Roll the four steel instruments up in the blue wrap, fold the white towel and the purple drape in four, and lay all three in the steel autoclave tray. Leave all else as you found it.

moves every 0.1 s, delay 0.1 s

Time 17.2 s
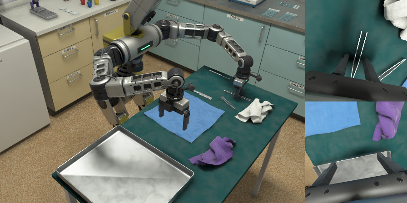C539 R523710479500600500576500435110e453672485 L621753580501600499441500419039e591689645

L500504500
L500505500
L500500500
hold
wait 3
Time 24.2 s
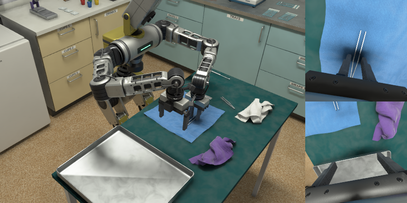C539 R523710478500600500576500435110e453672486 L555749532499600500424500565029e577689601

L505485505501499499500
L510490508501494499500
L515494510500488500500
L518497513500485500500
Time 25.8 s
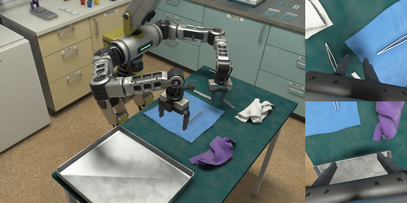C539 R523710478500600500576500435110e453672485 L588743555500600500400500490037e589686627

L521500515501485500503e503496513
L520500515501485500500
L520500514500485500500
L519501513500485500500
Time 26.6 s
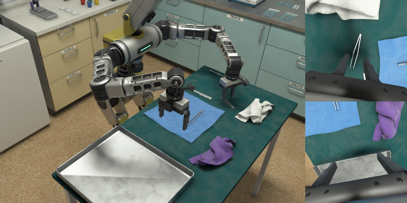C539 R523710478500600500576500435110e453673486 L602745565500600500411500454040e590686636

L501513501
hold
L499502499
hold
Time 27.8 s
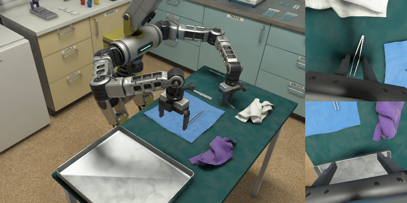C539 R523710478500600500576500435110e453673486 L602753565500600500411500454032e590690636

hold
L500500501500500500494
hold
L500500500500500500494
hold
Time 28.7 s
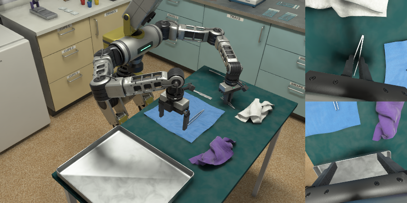C539 R523710478500600500576500435110e453673486 L602753565500600500411500454015e590690636

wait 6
L497489499
L495479497
L493477496e500488500
L490481495500501501500e500488497
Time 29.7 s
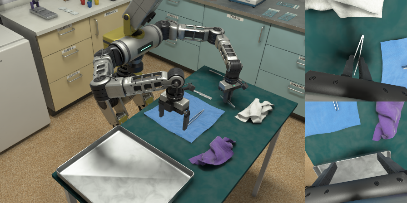C539 R523710478500600500576500435110e453673486 L601748565500600500411500454015e590688636

L487487493500507501500
L484493491500513500500
L482496489500515500500
L481499488500515500500
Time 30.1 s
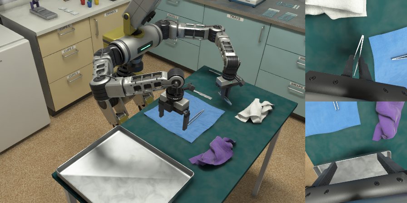C539 R523710478500600500576500435110e453672485 L595742561500600500406500467015e590684632

L480501487499515500500
L479501488499515500500
L479500488500515500500
L480500488500515500500
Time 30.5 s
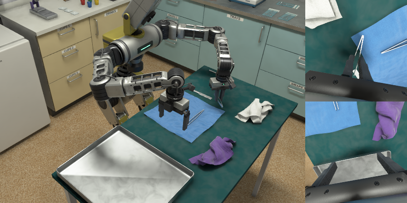C539 R523710478500600500576500435110e453672485 L585742556500600500401500489015e589685627

L480501487500515500500
L480501488500515500500
L480500488500515500500
L480500488500515500500e496497487
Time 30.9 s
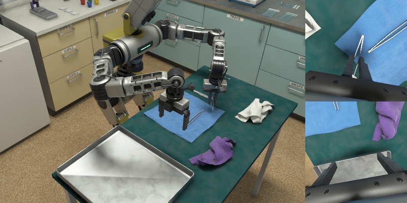C539 R523710478500600500576500435110e453672485 L576742551500600500401500513015e587685621

L480501488500515500500e495496485
L480500487500515500500
L480500487500515500500
L480501488500515500500
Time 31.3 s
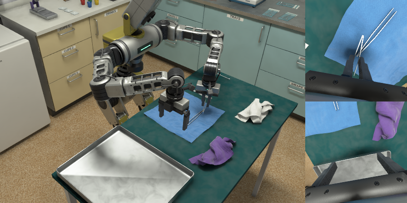C539 R523710478500600500576500435110e453672486 L567742545500600500407500536015e585685614

L480500488499515500500
L480500488499515500500
L482502489500515500500
L485504491500514500500
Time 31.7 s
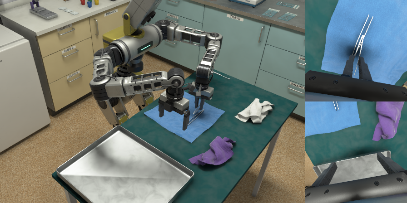C539 R523710479500600500576500435110e453672486 L558742540500600499418500557015e581685608

L489508494500508501500
L494511496
L497513498500501500500
L499513500
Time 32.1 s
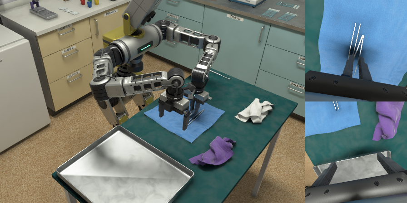C539 R523710478500600500576500435110e453672486 L554746537499600500424500565015e580687605

L500508500
hold
L500500500
hold
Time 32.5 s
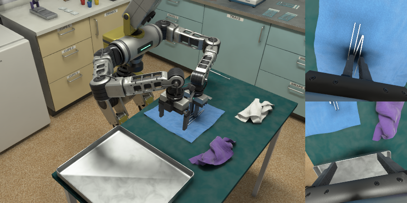C539 R523710478500600500576500435110e453672486 L554749537500600500424500565015e580689605

L500500500500500500511
hold
hold
hold
hold
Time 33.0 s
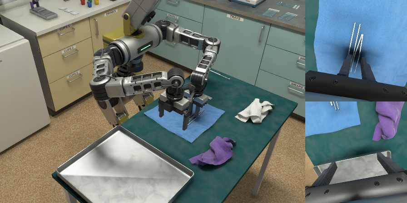C539 R523710478500600500576500435110e453672486 L554749537500600500424500565026e580689605

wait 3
L501491501
L501483502500499500503
L503482505
L505485510501499499500e505488508
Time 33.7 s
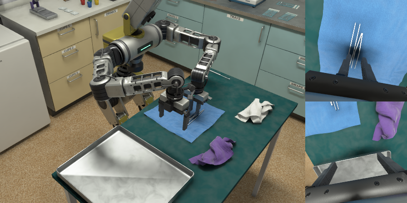C539 R523710478500600500576500435110e453672486 L555744538500600500424500565029e580687606

L508489517501493499500
L511494525500486500500
L515498532500484501500
L517500536500484500500
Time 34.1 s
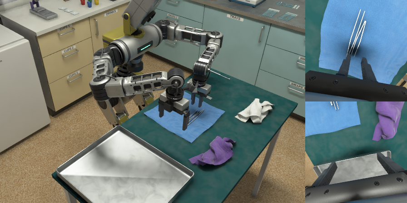C539 R523710478500600500576500435110e453672485 L560740549500600500414500551029e586684616

L517500537500483500500
L517500537501483500500
L517501537501484500500e507498537
L517501537500484500503e505497540
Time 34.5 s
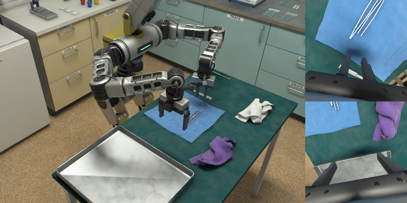C539 R523710478500600500576500435110e453672485 L568741565500600500404500527029e590684634

L517500536500484500500e502498540
L517500536501484500500
L517501537501483500500
L517501537500483500500
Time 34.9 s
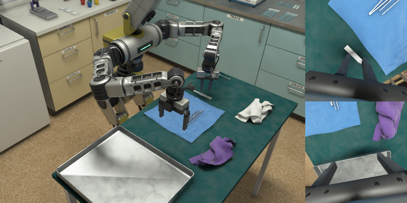C539 R523710478500600500576500435110e453672485 L576741582500600500400500502032e591684652

L517500537500484500500
L517500537500484500500
L517500537501484500500
L517500536501484500500
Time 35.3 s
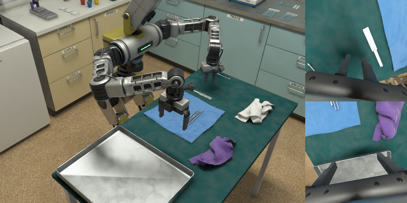C539 R523710478500600500576500435110e453672485 L583741598500600500403500476032e586684670

L517501536500483500500
L517501537500483500503
L517500537500484500500
L517500537500484500500
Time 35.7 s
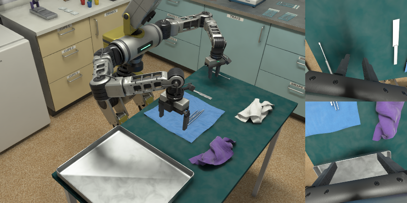C539 R523710478500600500576500435110e453672485 L591741615500600500412500452035e578684686

L517501537501484500500
L517501536501484500500
L516502533500483500500
L513504528500484500500
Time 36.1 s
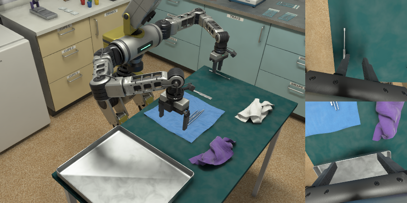C539 R523710478500600500576500435110e453672485 L599742630500600500427500432035e570684696

L509508519500491500500
L505512511
L503515505
L501515502
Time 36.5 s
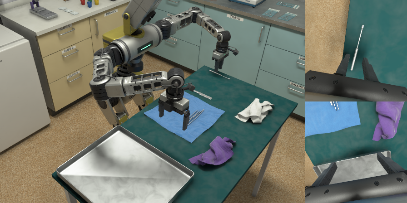C539 R523710478500600500576500435110e453672485 L602746636500600500433500426035e567684699

L500509500
hold
hold
L500503499500500500495
L501507499
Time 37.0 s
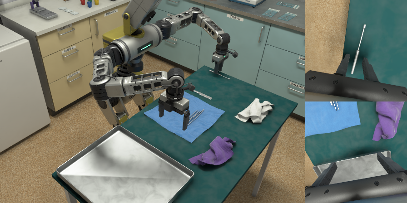C539 R523710478500600500576500435110e453672485 L602749636500600500433500426035e567684699

L501509500501500500494
L500508500
L500505500
hold
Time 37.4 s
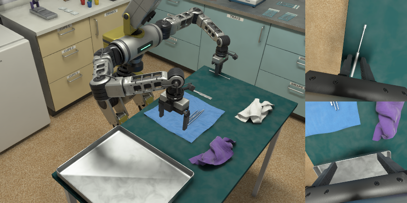C539 R523710478500600500576500435110e453672485 L602752636500600501433501426023e568685698

hold
hold
L500500500500499500494
hold
L500500500500500500494
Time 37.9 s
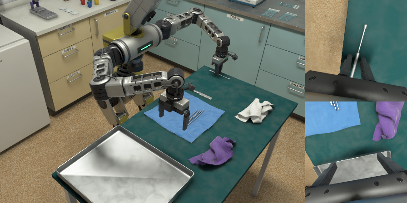C539 R523710478500600500576500435110e453672485 L602753636500600501433501425017e568685698

hold
L500500500500500500495
hold
L500500500500500500497
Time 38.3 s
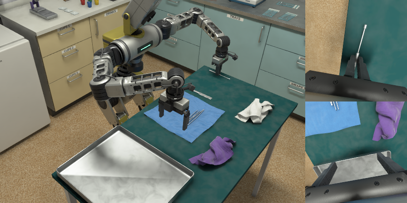C539 R523710478500600500576500435110e453672485 L602753636500600501433501426008e568685698

hold
hold
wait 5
L500489497
L499479494499501500500
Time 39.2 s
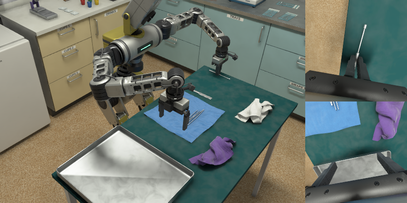C539 R523710479500600500576500435110e453672485 L602751636500600501433500426008e568685698

L497477490
L495481487500501500500
L493487479500507500500
L490493472500514500500
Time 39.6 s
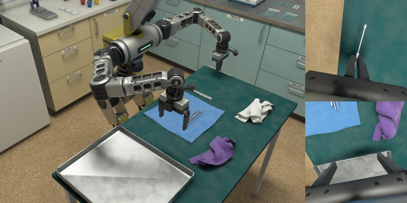C539 R523710479500600500576500435110e453672485 L600742629500600500429500429008e571684695

Re500501500 L487497467500516500500e518498480
L485499464500516500500
L485500462500517500500
L485501463500517500500
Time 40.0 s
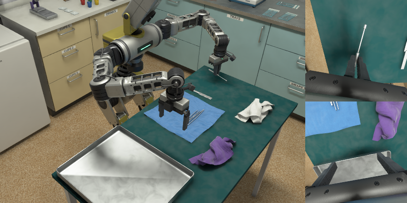C539 R523710478500600500576500435110e453672485 L593742614500600500414500450008e579684684

L485500463499516500500
L485500462499516500500
L486501462500517500500e516498465
L486501463500517500500e514497463
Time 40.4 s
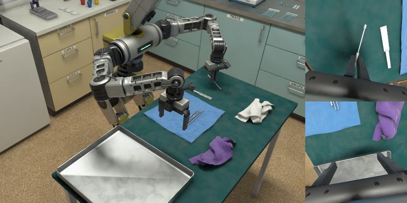C539 R523710478500600500576500435110e453672485 L587742597500600500404500473008e587684669

L485500463500516500500e511499463
L485500463500516500500e509501462
L485500462499516500500e507499461
L485500463499516500500
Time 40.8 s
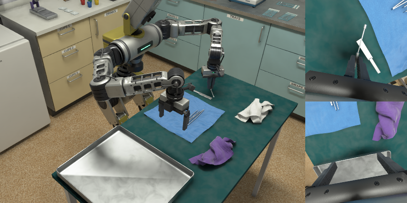C539 R523710478500600500576500435110e453673485 L580742583500600500400500495008e590684656

L486500463500517500500
L486500463500517500500
L485500463499516500500
L485500463499516500500
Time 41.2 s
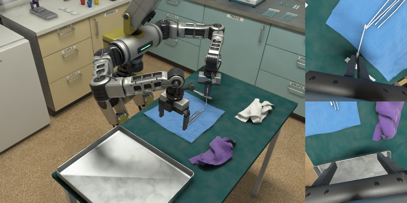C539 R523710478500600500576500435110e453673485 L573742564500600500403500524008e590685634

L486500463500516500500
L486501462500517500500
L485501462500517500500
L485500464499516500500e486498463
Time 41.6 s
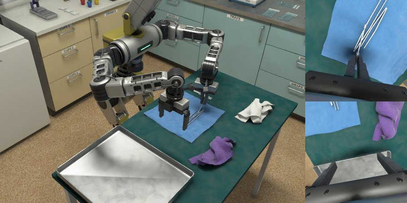C539 R523710478500600500576500435110e453673485 L567743549500600500411500545008e587685621

L487501467499516500500e486498469
L489504472499515500500e486501472
L492508480500509500500
L496511488
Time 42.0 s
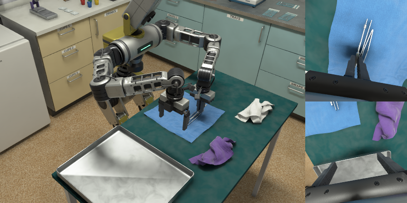C539 R523710478500600500576500435110e453673485 L561744535500600500424500565008e579686604

L498513495
L499513499499500500500
L500509500
hold
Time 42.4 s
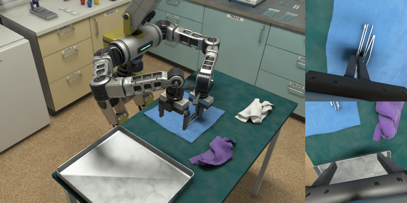C539 R523710478500600500576500435110e453673485 L560750533500600500424500565008e578689603

hold
hold
L501499500500500499511
hold
hold
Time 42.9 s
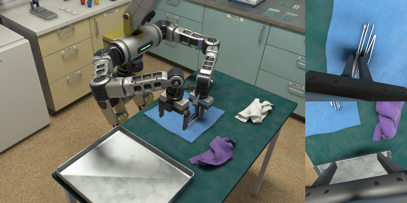C539 R523710478500600500576500435110e453673485 L560749533501600500424501565019e578688603

hold
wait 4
L500492501500500501503
L500483502500500501504
L501481503
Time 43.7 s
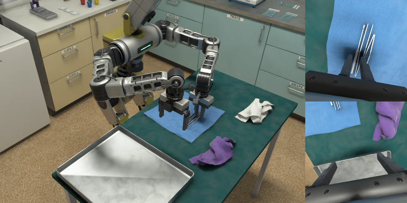C539 R523710478500600500576500435110e453673485 L561746534500600500424500565023e579687604

L501484504501499500500
L502490508501493500500
L503494512500487500503
L503497515500484500500
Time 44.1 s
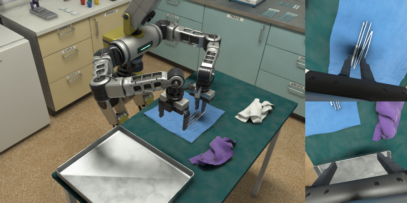C539 R523710478500600500576500435110e453673485 L561741537500600500418500557026e581685607

L503499517500484501500
L503501517500484501500e508497515
L503501517500484500500
L503500517500485500500
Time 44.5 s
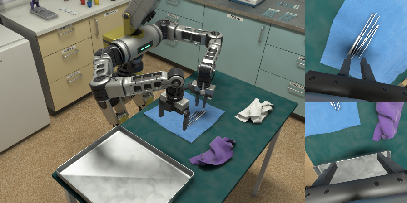C539 R523710478500600500576500435110e453673485 L563741545499600500406500535026e585684614

L503501518501485500504
L503501518501484500500
L503501517500484500503
L503500517500485500500
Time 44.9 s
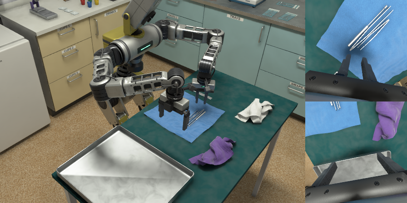C539 R523710478500600500576500435110e453673485 L564741553500600500401500511030e587684621

L503500517500485500500
L503501517500484500500
L504501517501484500503
L504500517501485500500
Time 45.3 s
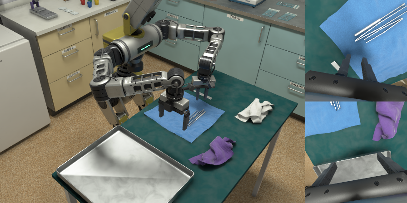C539 R523710478500600500576500435110e453673485 L566741560500600500401500487033e589685629

L503500517500485500500
L503500517500484500500
L503501517500484500503e502497516
L503501517500485500500
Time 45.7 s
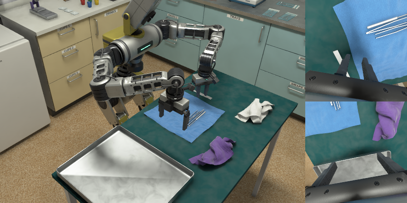C539 R523710478500600500576500435110e453673485 L567741568500600500407500463036e591684636

L503500517500485500500
L503500518501484500500
L503501518501484500500
L503501517500484501500
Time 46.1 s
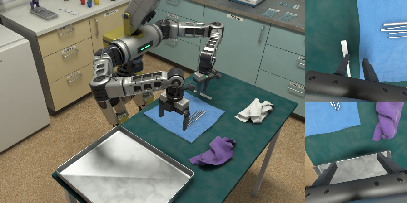C539 R523710478500600500576500435110e453673485 L569742576500600500419500442036e591684644

L503501516500485500504
L503502515500485500500
L503504513500485500500
L502508509500491500500
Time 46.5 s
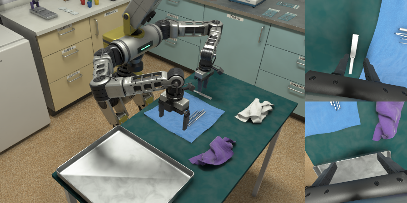C539 R523710478500600500576500435110e453673485 L570743582500600500435499424040e591685652

L500512506
L500514503
L500514501
L500510500
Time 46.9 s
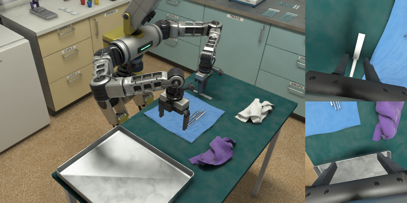C539 R523710478500600500576500435110e453673485 L570748584500600500437500423040e590688653

hold
hold
hold
L496501503500500500497
L491503507500500500494
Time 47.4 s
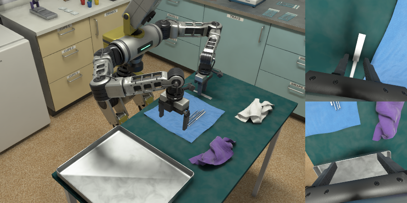C539 R523710478500600500576500435110e453673485 L570749584500600500436500423040e590688654

L489504509e499499504
L489504508501500500494e500498503
L493505505
L498506502
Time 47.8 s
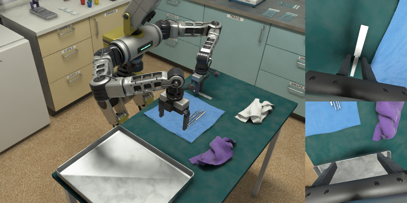C539 R523710478500600500576500435110e453673485 L566751588500600500436500423028e590688655

hold
hold
hold
L500500500500500500494
hold
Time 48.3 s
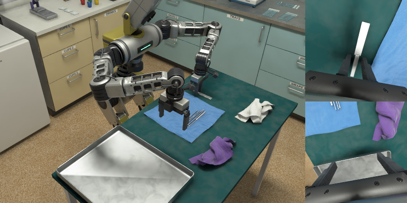C539 R523710478500600500576500435110e453673485 L566752588500600501436500423028e590689655

hold
L500500500500500500494
hold
L500500500500500500494
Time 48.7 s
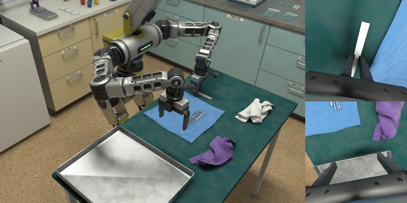C539 R523710478500600500576500435110e453673485 L566752588500600501436500423018e590689655

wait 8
L500490498
L500480497499499500500
L499478496
L500481494500501499500
